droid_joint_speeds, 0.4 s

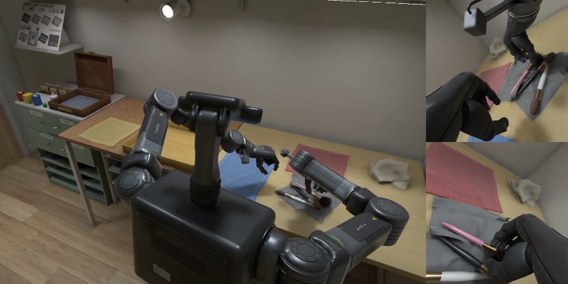R joints 87 26 -86 90 39 -87 89, 616 -123 817, 7 -3 -100, 91 -40 7, 21, tips 15 29 124, 21 64 125, 4 65 125, -13 64 121, -28 67 109. L joints 121 29 -137 97 2 -5 111, 595 55 851, 22 -24 -94, -64 69 -33, 13, tips 15 -27 124, 15 -68 125, 6 -43 74, -10 -40 66, -22 -39 59. Torso joints 199. Base. Camera -337 -272 1602, 71 46 -54, 54 -84 -1

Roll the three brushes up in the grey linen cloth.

[-0.03, 0.33, -0.03, 0.44, -0.09, 0.22, -0.17, 0.92, 0.000, 0.007, 0.000, 0.000, -0.012, 0.000, 0.000, -0.013, 0.000, 0.000, -0.012, 0.000, 0.000, -0.017, 0.000, -0.03, -0.17, -0.01, -0.10, 0.00, 0.19, -0.04, 0.96, 0.000, -0.007, 0.000, 0.001, 0.010, 0.000, 0.000, 0.000, 0.000, 0.000, 0.000, 0.000, 0.000, 0.000, 0.000, -0.001, 0.000, 0.000, 0.000]
